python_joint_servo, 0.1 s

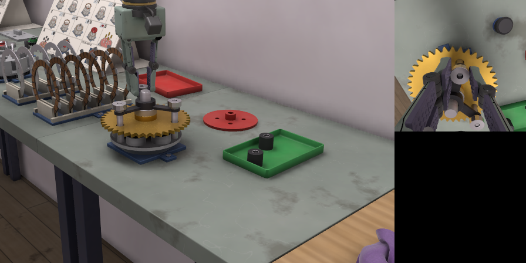R joints -26 111 75 115 65 94 27, 558 -244 113, 1 0 -100, 87 -49 1, 24. Torso joints 581. Base. Camera -193 -908 417, 76 53 -38, 58 -81 1
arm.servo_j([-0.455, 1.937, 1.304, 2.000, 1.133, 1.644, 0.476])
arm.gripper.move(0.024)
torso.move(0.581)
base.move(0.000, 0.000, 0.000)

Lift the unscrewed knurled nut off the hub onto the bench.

arm.servo_j([-0.454, 1.944, 1.310, 1.996, 1.125, 1.641, -0.054])
arm.gripper.move(0.013)
